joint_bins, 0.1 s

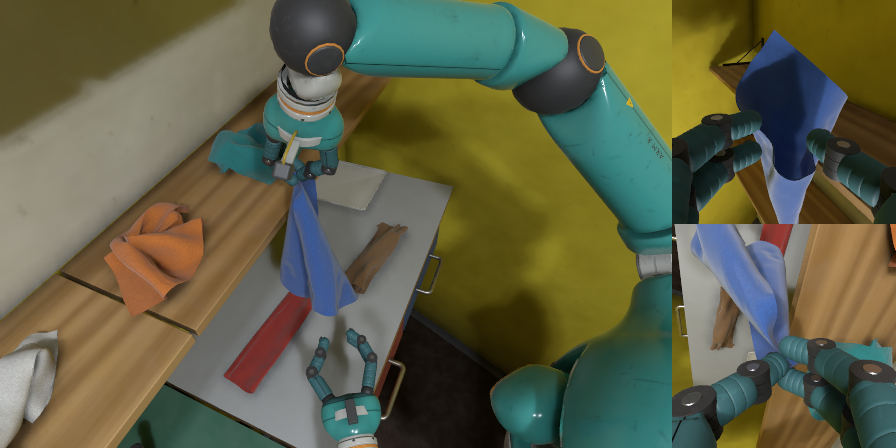R joints 141 35 -92 58 108 -103 31, 521 -58 1322, 36 -21 -91, 90 34 28, 0, tips 0 -5 144, 12 5 146, -12 2 145. L joints 21 38 -32 128 -156 15 106, 438 16 1036, 63 -77 11, 77 64 0, 30, tips 0 24 145, 12 -23 147, -12 -23 147. Torso joints 482. Base. Camera 236 279 1659, 40 -58 -71, -86 -50 -7

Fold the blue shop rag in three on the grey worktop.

128 129 131 128 127 129 118 0 128 128 128 128 128 128 128 128 128 127 126 127 124 127 120 126 60 128 128 128 128 128 128 128 128 128 128 128 128 128
